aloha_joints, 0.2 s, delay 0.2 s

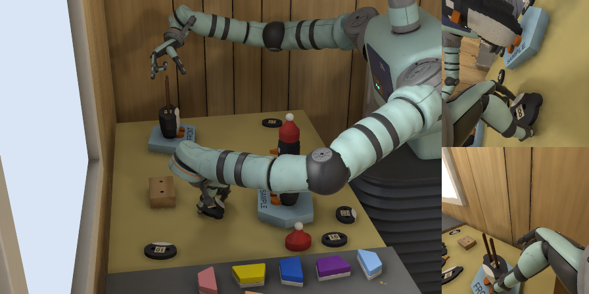R joints 67 58 -22 58 134 -87 28, 663 -290 181, -21 71 -67, 96 28 0, 54, tips 13 -6 104, 13 85 105, 5 36 62. L joints 73 48 -55 68 146 -101 -89, 570 155 12, 21 -27 -94, 79 62 0, 38, tips 13 -5 104, 13 -73 105, 5 -38 52. Torso joints 150. Base. Camera 625 1424 805, -6 -89 -45, -100 8 -2
[1.272, 0.833, -0.968, 1.185, 2.544, -1.757, -1.560, 0.48, 0.013, -0.005, 0.104, 0.013, -0.073, 0.105, 0.005, -0.038, 0.052, 1.169, 1.004, -0.380, 1.006, 2.339, -1.520, 0.485, 0.67, 0.013, -0.006, 0.104, 0.013, 0.085, 0.105, 0.005, 0.036, 0.062, 0.150, 0.000, 0.000, 0.000]

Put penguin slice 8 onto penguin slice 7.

[1.323, 0.877, -0.994, 1.236, 2.588, -1.757, -1.506, 0.61, 0.013, 0.003, 0.104, 0.013, -0.082, 0.105, 0.005, -0.037, 0.057, 1.209, 1.022, -0.486, 1.345, 2.212, -1.318, 0.750, 0.67, 0.013, -0.006, 0.104, 0.013, 0.084, 0.105, 0.006, 0.036, 0.061, 0.151, 0.000, 0.000, 0.000]
